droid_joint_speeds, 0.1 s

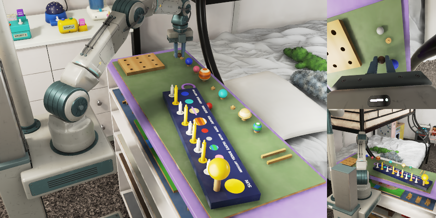R joints -30 53 1 55 0 72 132, 639 339 56, -1 1 -100, 98 -20 -1, 21. Torso joints 542. Base. Camera -50 -999 754, 34 76 -56, 91 -42 -1

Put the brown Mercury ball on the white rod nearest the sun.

[0.19, -0.60, -0.02, 0.79, 0.02, -0.19, -0.20, 1.00, 0.000, 0.000, 0.000, 0.00]
